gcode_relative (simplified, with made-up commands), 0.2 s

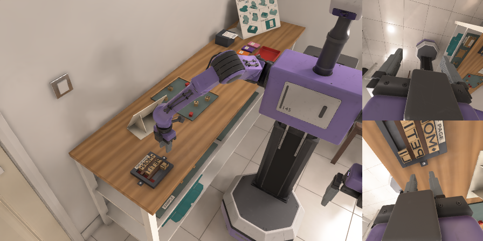R 417 -462 85, 0 0 -100, -18 -98 0, 31. L 574 192 469, 0 0 -100, 0 -100 0, 94. Base. Camera 1018 36 1033, -58 -40 -71, -57 82 0

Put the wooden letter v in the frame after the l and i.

T1 G91 G1 X-55.7 Y-16.7 Z-0.9 A-0.2 B0.0 C-7.1 S31.5
